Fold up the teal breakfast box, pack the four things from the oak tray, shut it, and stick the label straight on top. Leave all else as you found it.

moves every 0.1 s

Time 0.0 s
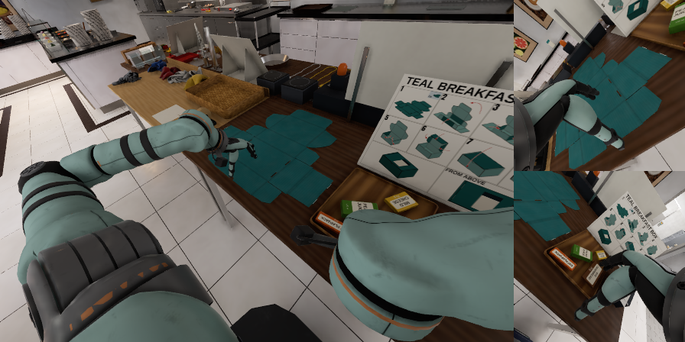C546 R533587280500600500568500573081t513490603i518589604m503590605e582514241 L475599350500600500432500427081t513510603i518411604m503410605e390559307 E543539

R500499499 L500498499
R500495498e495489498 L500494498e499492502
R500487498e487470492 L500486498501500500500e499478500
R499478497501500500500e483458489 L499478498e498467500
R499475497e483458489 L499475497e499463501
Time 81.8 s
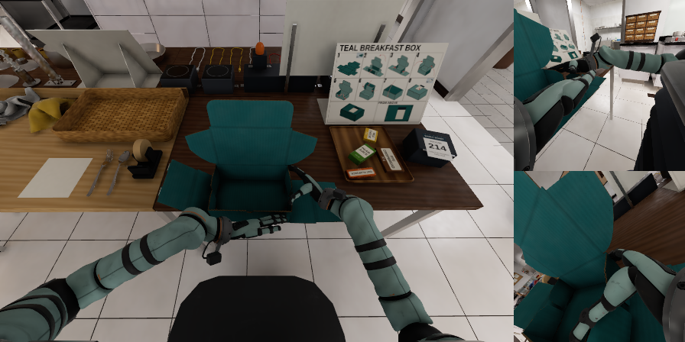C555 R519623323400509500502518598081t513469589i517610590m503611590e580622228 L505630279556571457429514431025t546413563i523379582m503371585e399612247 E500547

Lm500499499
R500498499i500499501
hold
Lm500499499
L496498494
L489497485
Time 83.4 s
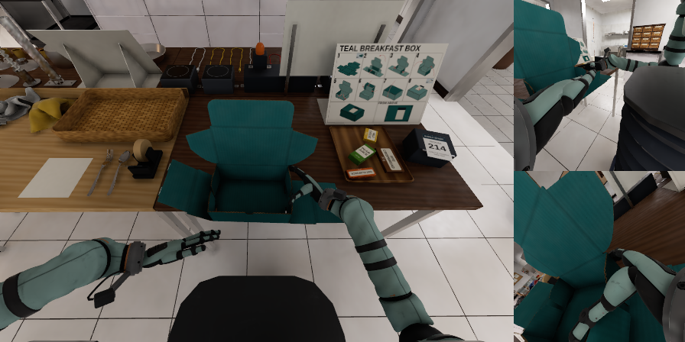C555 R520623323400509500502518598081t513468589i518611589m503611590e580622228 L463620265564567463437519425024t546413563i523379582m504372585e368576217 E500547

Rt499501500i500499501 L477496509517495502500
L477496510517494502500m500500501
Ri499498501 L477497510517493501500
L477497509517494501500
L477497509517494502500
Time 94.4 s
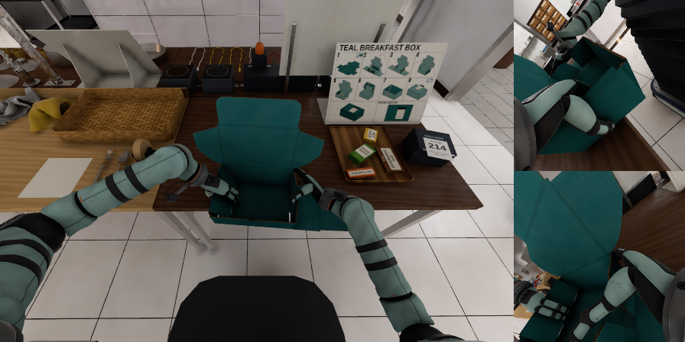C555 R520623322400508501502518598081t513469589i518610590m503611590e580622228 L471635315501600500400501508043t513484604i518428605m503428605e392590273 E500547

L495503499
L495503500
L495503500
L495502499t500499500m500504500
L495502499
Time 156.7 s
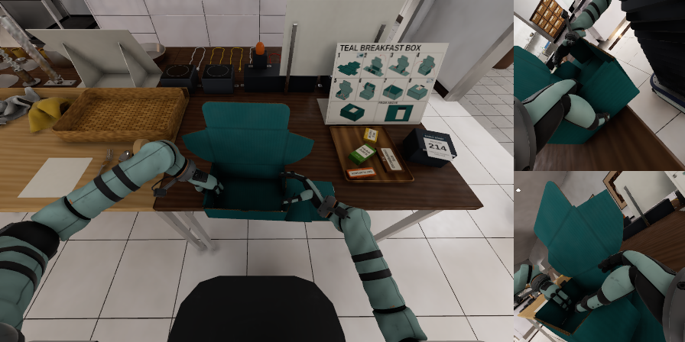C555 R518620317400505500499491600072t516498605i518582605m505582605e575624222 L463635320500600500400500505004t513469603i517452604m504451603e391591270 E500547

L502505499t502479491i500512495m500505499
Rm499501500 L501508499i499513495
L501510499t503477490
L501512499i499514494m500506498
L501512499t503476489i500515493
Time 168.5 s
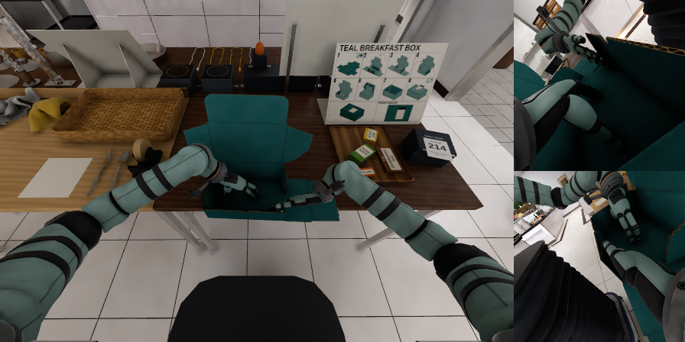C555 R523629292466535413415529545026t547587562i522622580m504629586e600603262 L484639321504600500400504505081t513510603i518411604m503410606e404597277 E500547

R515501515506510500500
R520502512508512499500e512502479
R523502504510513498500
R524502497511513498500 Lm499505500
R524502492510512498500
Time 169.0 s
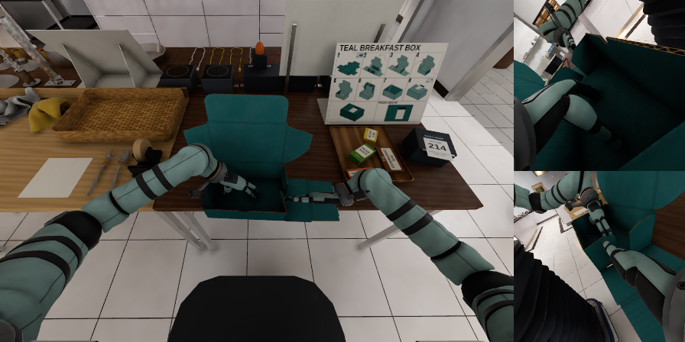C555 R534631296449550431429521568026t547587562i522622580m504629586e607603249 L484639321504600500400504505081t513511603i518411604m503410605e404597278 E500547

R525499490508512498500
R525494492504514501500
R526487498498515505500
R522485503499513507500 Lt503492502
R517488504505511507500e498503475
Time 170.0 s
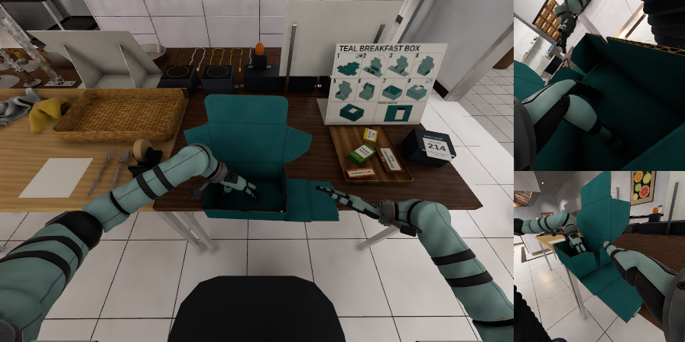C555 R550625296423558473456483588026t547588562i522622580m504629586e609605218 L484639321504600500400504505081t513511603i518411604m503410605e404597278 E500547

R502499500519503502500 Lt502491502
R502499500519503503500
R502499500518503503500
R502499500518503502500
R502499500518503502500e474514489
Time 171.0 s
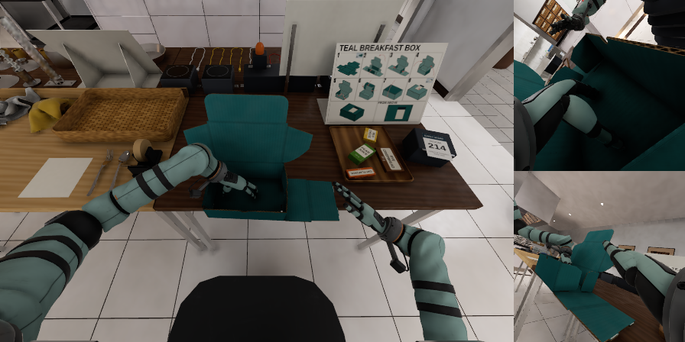C555 R553624298418552524470424558026t547588562i522622580m504629586e584618206 L484639321504600500400504505081t513511603i518411604m503410605e404597278 E500547

R502500501518503502500
R502500501518503502500 Lt502491502
R503500501519503502500 Lt502492501
R503500501518503502500 Lt502494501m499506500
R502500501518503502500 Lt501495500
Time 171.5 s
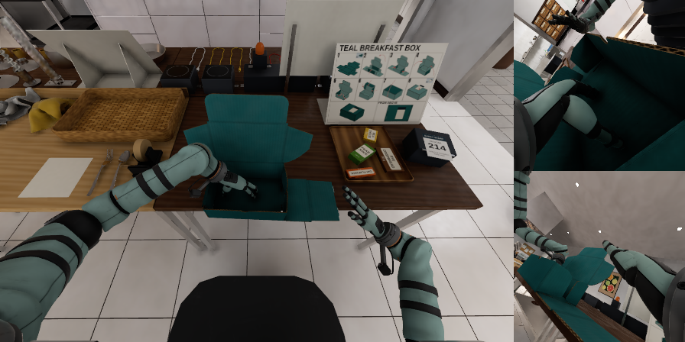C555 R555624300418536545476408529026t547588562i522622580m504629586e574621208 L484639321503600500400503505081t513510603i518411604m503410605e405597278 E500547

R502500501516502502500 Lt501496500
R502499501513502502500 Lm500505501
R500499500508501501500 Lt501495501
R500499500
R500499500500500500500
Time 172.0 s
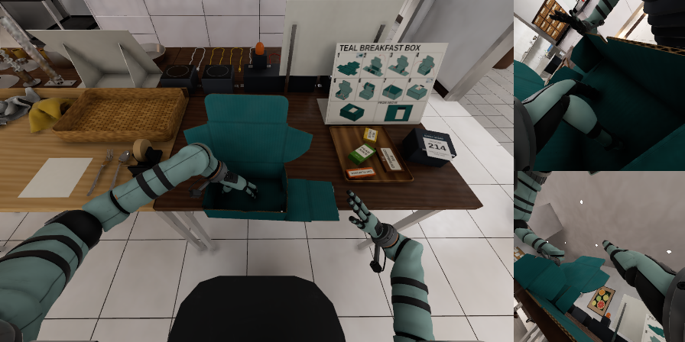C555 R556624300419526552478403514026t547588562i522622580m504629586e571623211 L484639321504600500400504505081t513511602i518411604m503411605e405597278 E500547

hold
hold
Lm500504502
Lm500503502
hold
hold
Lt501494501
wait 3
Lm501503500
hold
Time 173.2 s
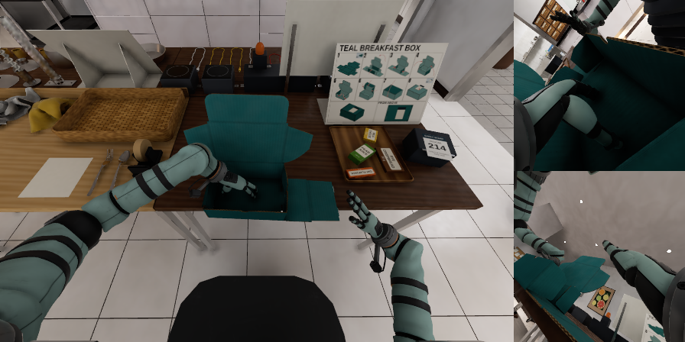C555 R556624300419526552478403514026t547588562i522622580m504629586e571623211 L484639321504600500400504505081t513511602i518411604m503411606e404597278 E500547

hold
hold
hold
Lm500502501
Lt500494501
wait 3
Rt505497502i500498503
Rt518479513i498489512m500493507
Rt516454528i497478519m500483513
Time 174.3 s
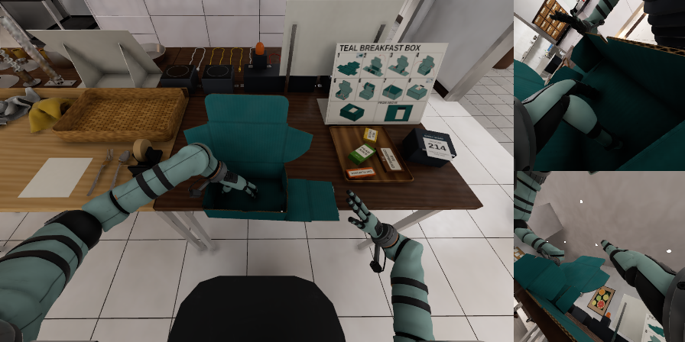C555 R556624300419526552478403514028t552584565i522619583m504628587e571623211 L484639321504600500400504505081t513511602i518411604m503410605e405597278 E500547

Rt494432539i496472521m500470517
Rt457421531m500469513
Rt455441517i498486507m500480507
Rt466465503m500489502
Rt486484497
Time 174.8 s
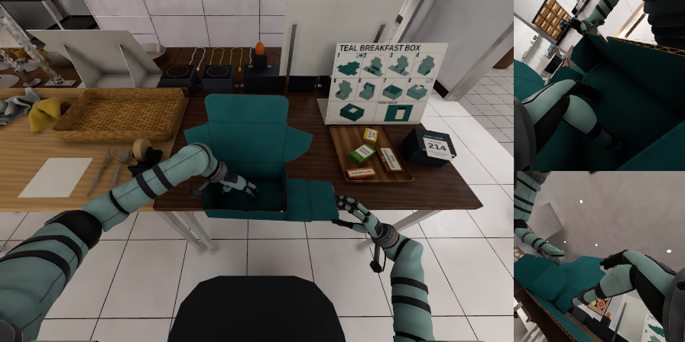C555 R556624300419526552478403514081t522496605i518590604m504593605e571623211 L484639321504600500400504505081t513511602i518411604m503410605e405597278 E500547

Rt491493498
Rt494497499
Rt496500500i500499500m500498500
R500501498498501502500t498506501i500494501m500493500
R499504497495502505500t499511501i500489501m500488500
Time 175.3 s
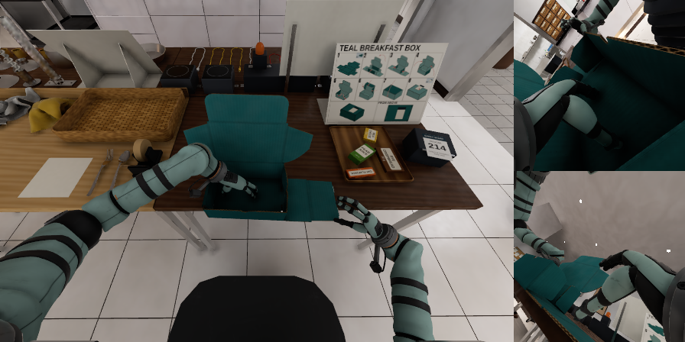C555 R556624300419526552479403515081t513491604i517587605m504588605e571623211 L484639321504600500400504505081t513511602i518411604m503410605e404597278 E500547

R498507495492503509500t500511501i500486501m500488500
R498509493490504511500t500512500i500488500m500488500
R499510493488504512500t500503500i501500500m500499500
R498510493488504513500t500511500i500495500m500496500
R498510492488505512500t500503500i500497500m500497500
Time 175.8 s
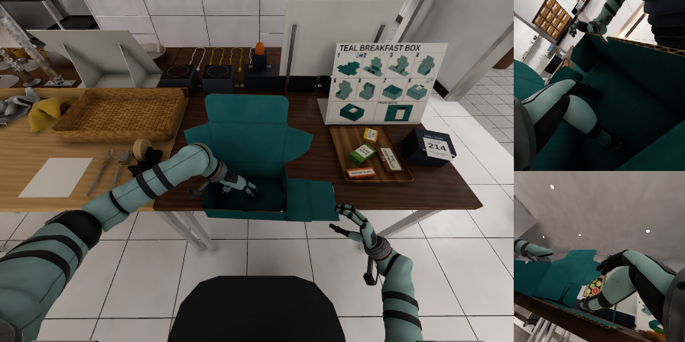C555 R555629297418519554501406535059t513504605i518575606m504576605e564622205 L484639321504600500400504505081t513511602i518411604m503410605e405597278 E500547

R498510492488505512500t500504500i500496500m500495500
R498510493488504512500t500502500m500499500
R498510493488504512500t501516498i500491499m500495499 Lt500495501
R498511493488505512500t500499500i500500499m499500500e493495486
R498511493488505512500t500497500i500501500m500498500e499494484
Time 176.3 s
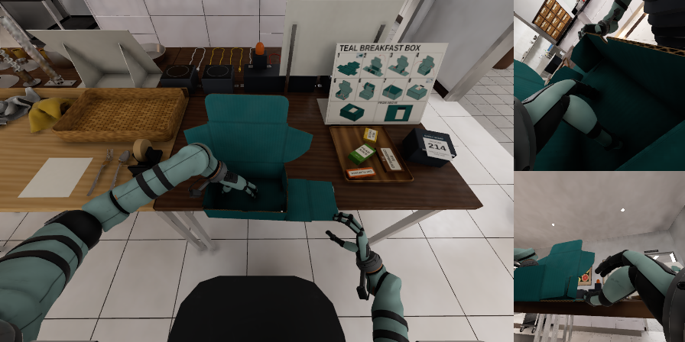C555 R554635293419513557526420554039t513516604i518566605m504570605e558620198 L484639321504600500400504505081t513511602i518411604m503410605e405597278 E500547

R499510492488504513500e501493484 Lm501502501
R499510492488504512500t500497500m500499500e497493486
R498510493488505512500e496493487
R498511493488505512500e498493486
R498511492488504512500e497494487
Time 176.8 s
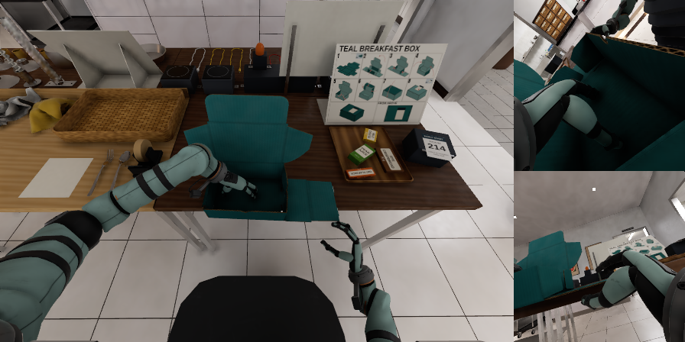C555 R553642289422507562548442566049t513509605i518570605m504570605e557616190 L484639322504600500400504505081t513511602i518411604m503410605e405597278 E500547

R498510492488504512500e494494488
R498510493488505512500e495493488
R498510493488505512500e496493489
R498508494490503510500e498494491
R499506495493503508500e500496493
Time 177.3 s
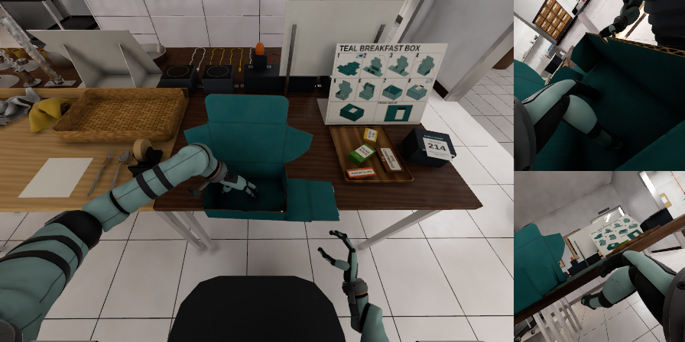C555 R552647285426504567563470572049t513509605i518570605m503570605e554613184 L484639321504600500400504505081t513511602i518411604m503410605e405597278 E500547

R499503497496502505500
hold
hold
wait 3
R501499501
hold
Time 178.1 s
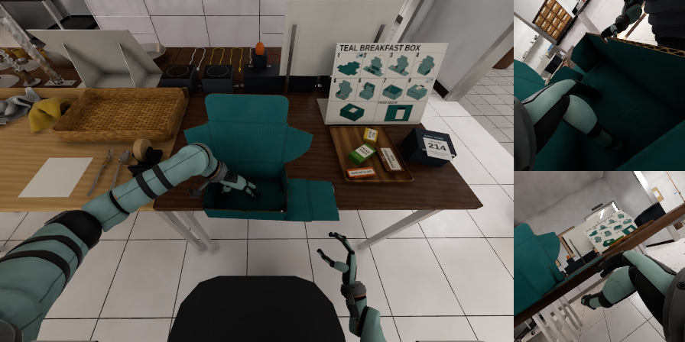C555 R551648285427503568565475571049t513509605i518570605m503570605e554612183 L484639321504600500400504505081t513511602i518411604m503410605e405597278 E500547

hold
hold
Lm501501501
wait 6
R497499512
R494499524
R493498528500500499500 Lm501501500
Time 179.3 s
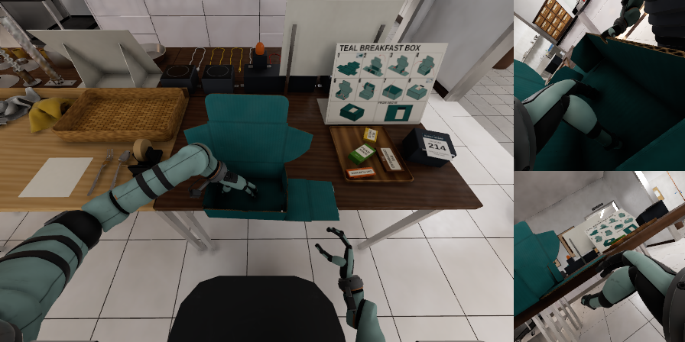C555 R550648290427503568565475571049t513509605i518570605m503570605e554614186 L484639321504600500400504505081t513510602i518411604m503410606e405597278 E500547

R493495526501501498500e503508516
R496490517503501496500e503504508
R499487506505502493500e501501501
R500486502506502492500e499500498
R500486501507501492500e500499499
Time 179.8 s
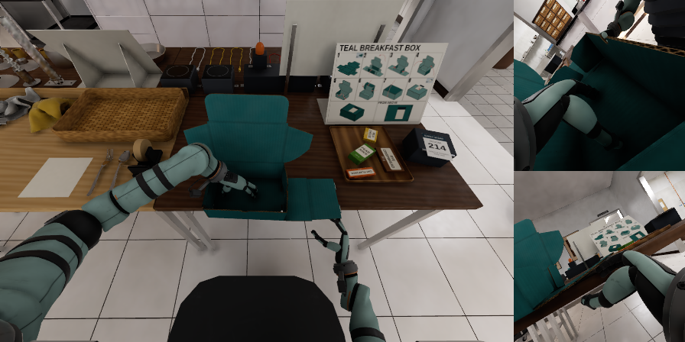C555 R548643298429505570564464568049t513509605i518570605m503570605e555616190 L484639321503600500400503505081t513511602i518411604m504410605e405597278 E500547

R500487501507501491500i500499500e500499500
R500488501507501490500
R500488500508500489500e502501500
R500488500508500489500e504501501
R500489501507500490500e502501501
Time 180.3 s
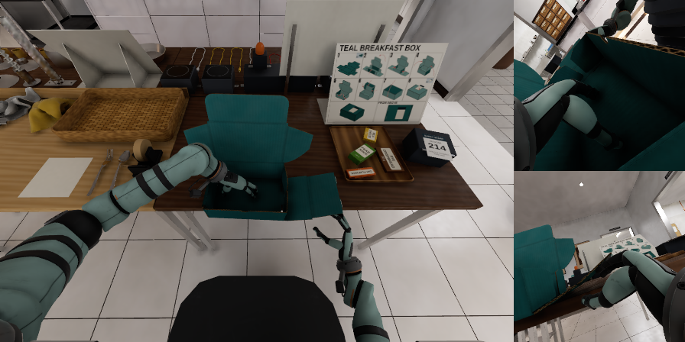C555 R548638298431509572556444561048t513509605i517569605m503570605e556616190 L484639321503600500400503505081t513510602i518411604m504410605e405597278 E500547

R500489502507500489500
R500488502508499488500i501501500
R500488502507498487500
R500488503507498487500i501502500
R500488503507498487500 Lm500501501
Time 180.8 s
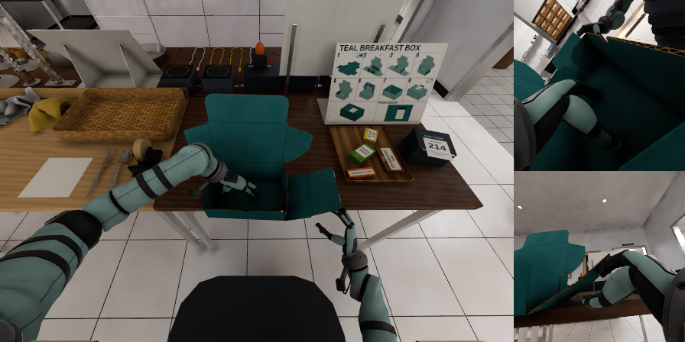C555 R548632299432516572539425553048t513509605i518568605m503570605e558617191 L484639321503600500400503505081t513511602i518411604m504410605e405597278 E500547

R499489503506497487500i500503499
R498488503506496487500
R497489504506495487500
R497489506505493486500
R496489506504492486500
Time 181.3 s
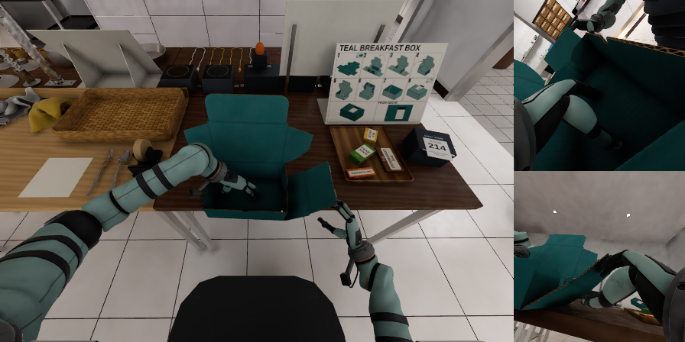C555 R547627301431526568513412546048t513509605i518570604m503570605e565618194 L484639321504600500400504505081t513510602i518411604m503410605e405597278 E500547

R495489506504491487500i500502501
R495490506504491487500i500501501
R495490506504492487500
R494491506503491487500
R494491506502489487500
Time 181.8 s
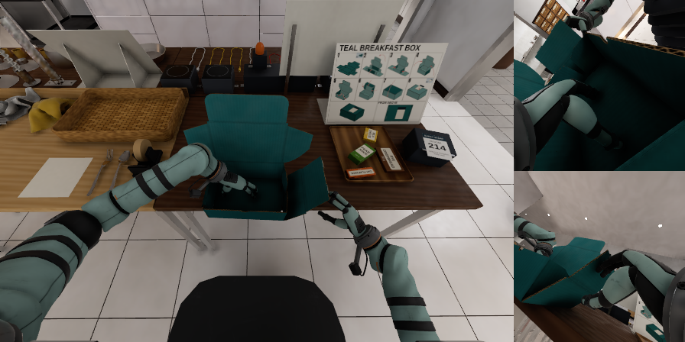C555 R544622304429539558483410540049t513509605i518570605m503570605e579618200 L484639321504600500400504505081t513510602i518411604m503410605e404597278 E500547

R494492507501488488500
R493492507500488489500
R493492507500488489500
R492493507500488489500i501500500
R492493508500488489500
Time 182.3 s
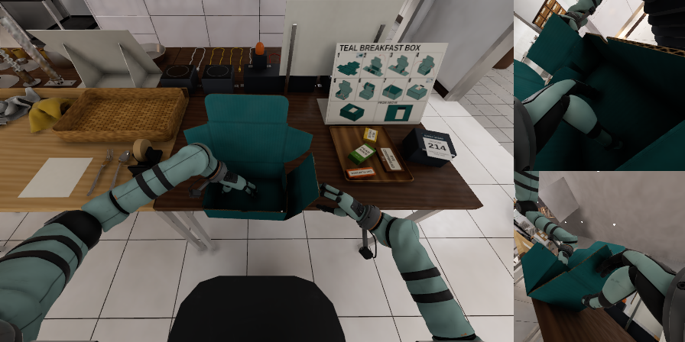C555 R540619308428554542456416532048t513509605i518570605m503570605e595614213 L484639321504600500400504505081t513511602i518411604m503410605e404597278 E500547

R492493507499488489500
R491494506498489489500
R490495505497491489500i500501500
R489495505497492490500 Lm500501500
R489495504497492490500
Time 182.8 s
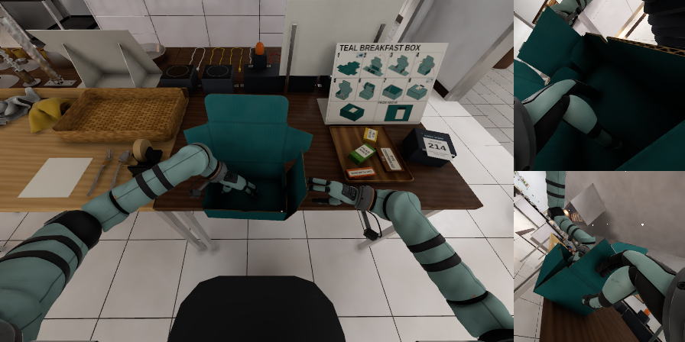C555 R535617311434570526434429524048t513509605i518569605m503570605e607607229 L484639321504600500400504505081t513511602i518411604m503410605e404597278 E500547

R489495504496492489500
R489496505496492490500
R489496505497492490500i499502500
R489496505497492490500
R489497504498492491500
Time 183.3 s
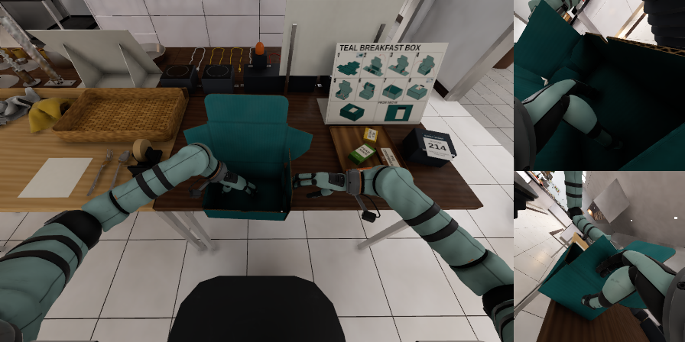C555 R530616313446583512419444517048t513509605i518570605m503570605e612599246 L484639321503600500400503505081t513511602i518411604m503410605e404597278 E500547

R489498504499493491500
R489498505499494491500
R489498505498494491500
R488500504499495490500
R488502503499497489500i500505500
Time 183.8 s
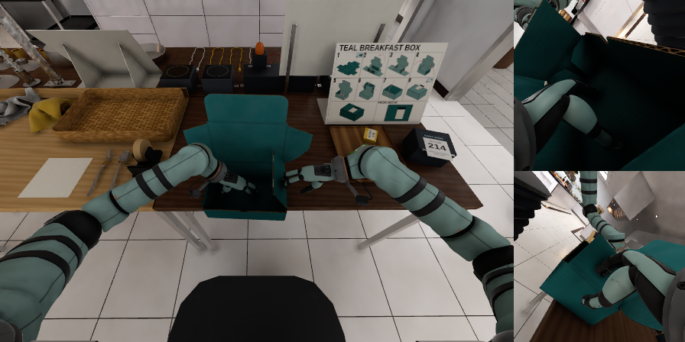C555 R524616315460592504409460508047t513509605i518567605m503569605e611593260 L484639321503600500400503505081t513511602i518411604m503411605e404597278 E500547

R488503502499498489500 Lm501500501
R489504503500498488500i500506500
R489505503500499488500
R488506502499499489500i500506500
R489509501499499489500
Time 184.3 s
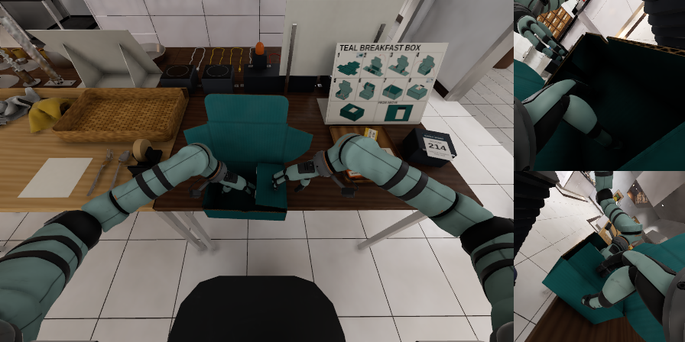C555 R520618316480598501402480505049t513509605i518572605m504568604e607588271 L484639321504600500400504505081t513511602i518411604m504410605e404597278 E500547

R490511501500500488500i500500501m500502501
R491513501500500488500i500497500m500503502
R491518501499500489500m499506503
R496523502499500492500i500497500m499509505
R500522501i500499500
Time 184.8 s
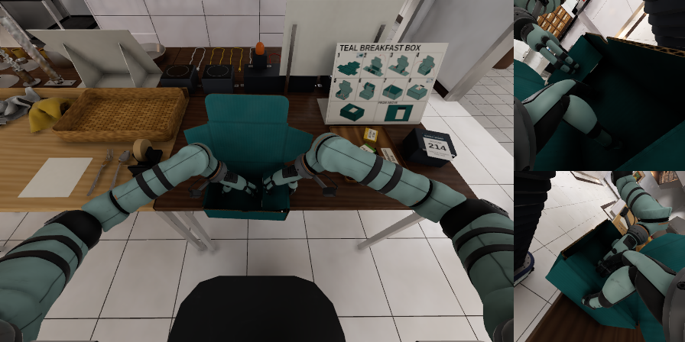C555 R516626317499600500400499505049t513509605i518570605m503571605e601587279 L484639321504600500400504505081t513510602i518411604m504410605e405597278 E500547

R503519500
R504516500
R503509500500500499500m501499500 Lm500501501
Ri500498500m501497499 Lt500495501
R500500500
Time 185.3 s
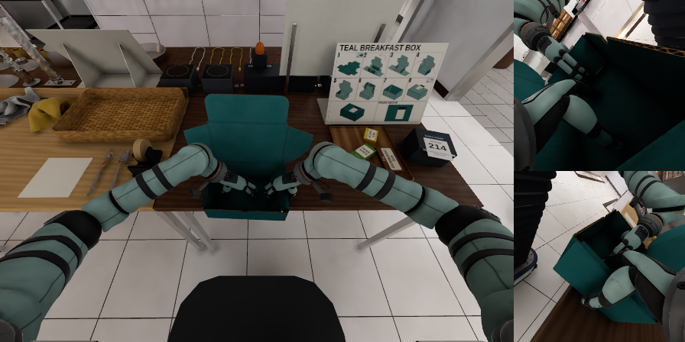C555 R517633317500600500400500505050t513509605i518571605m503573607e600590277 L484639321504600500400504505081t513510602i518411604m504410605e404597278 E500547

Rm500497498
Ri500498500
Rm500498499
hold
Rm500498500
Lm500501500
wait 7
Rm499498500
hold
Rt500502500m500499500
R502500500t500505500i500499500m501500500 Lm500501501
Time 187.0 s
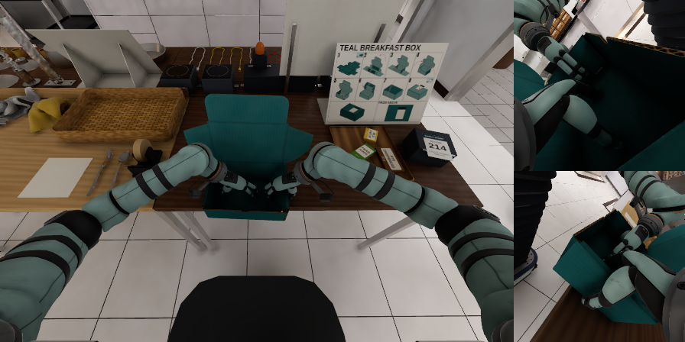C555 R517633317500600500400500505048t513509605i518570605m503570605e600590277 L484639321503600500400503505081t513510602i518411604m503410605e404597278 E500547

R503502500i500499500
R503503499t500504500i500499500
R503502499t500504500i500499500
Rt500504500i500499500
R501500500t500504500i500499500
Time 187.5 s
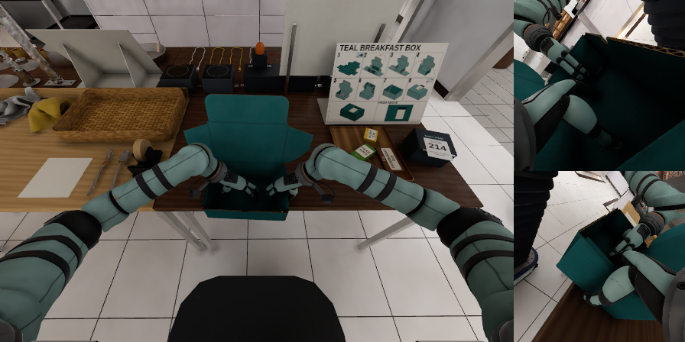C555 R518634317500600500400500505042t513515605i518570605m504570605e601591276 L484639321504600500400504505081t513510602i518411604m503410605e404597278 E500547

R501500500t500504500i500499500
R502500500t500504500i500499500
Rt500504500i500499500
Rt500504500i500499500
R502500500t500504500i500499500
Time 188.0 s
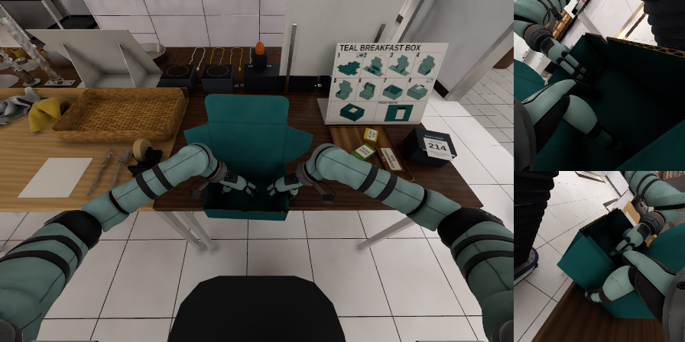C555 R519635317500600500400500505037t513521605i518570605m504570605e601591276 L484639321504600500400504505081t513510602i518411604m503410605e404597278 E500547

Rt499504500i500499500
Rt499504500i500499500
R501499499
R502499499t500503500
R502500500t500504500
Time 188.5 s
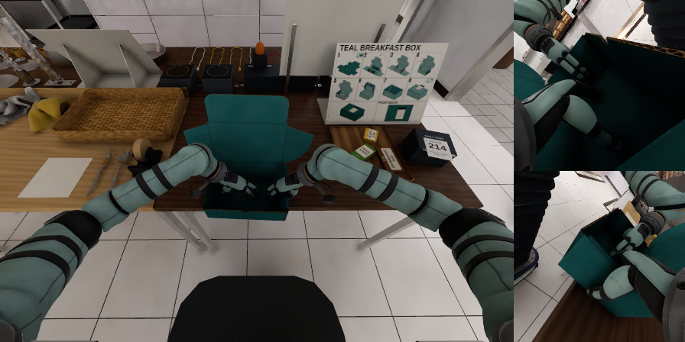C555 R520635317500600500400500505032t512526605i518570605m504571605e601591275 L484639321504600500400504505081t513510602i518411604m503410605e404597278 E500547

Rt500504500i500499500
Rt500504500
hold
Rt501511496i500491500m500495500
Rt503523489i499482497m500491498
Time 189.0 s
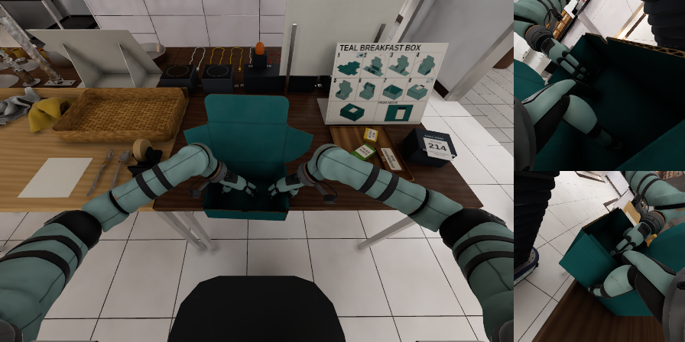C555 R520635317500600500400500505025t513531604i518568605m504569605e601591275 L484639321504600500400504505081t513510602i518411604m503410605e404597278 E500547

Rt504531482i499476495m500487497 Lm500501500
Ri499481496m500491498
Rt504529484i500482496m500492499 Lm500501500
Rt504528484i500485496
Rt504527485m500495499
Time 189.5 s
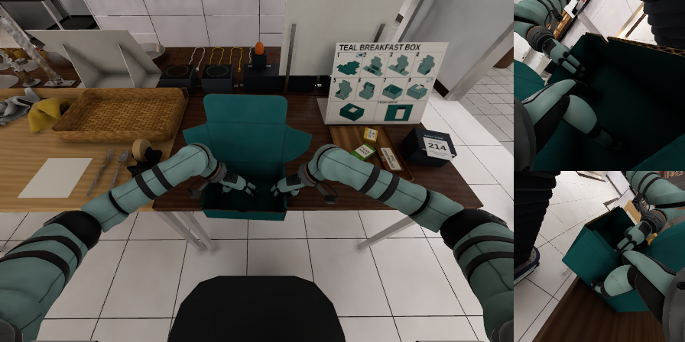C555 R520636317501600500400501505005t513538602i518554604m504556603e601591275 L484639321504600500400504505081t513511602i518411604m504412605e404597277 E500547

Rt504528484i500489496
Lm500499501
Ri499490497
hold
Lm500498501
Ri500489496
Rt503527484
Lm500497500
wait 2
Lm500496500
hold
R495500499m500497499
R496502499
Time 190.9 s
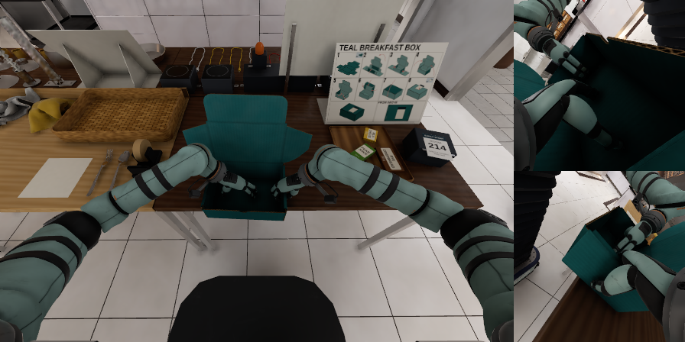C555 R520636317501600500400501505004t513538603i518554604m504555603e601591275 L484639321504600500400504505081t513511602i518411604m504411605e404597277 E500547

R496504500 Lm500496500
R496506500 Lt500494501
R496508499t504527483i499488495m500498499
R496511500i499488496 Lm500497499
R497513500
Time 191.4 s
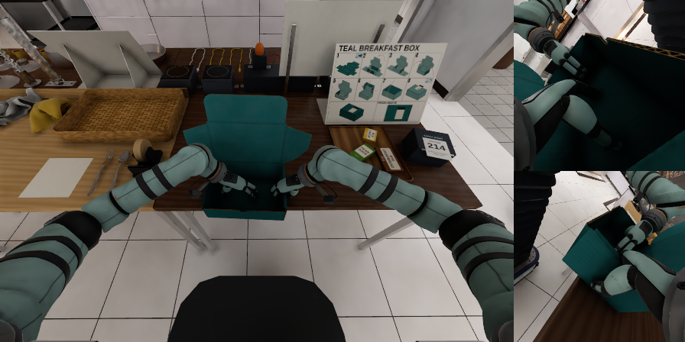C555 R520637318500600501400500505004t513537603i517553603m504555602e601591276 L484639322503600501400503505081t512511602i518411604m503408605e404597278 E500547

R497514500m500499500
R497514500
Lt502495501m501500500
Lm501501501
Lm501502501
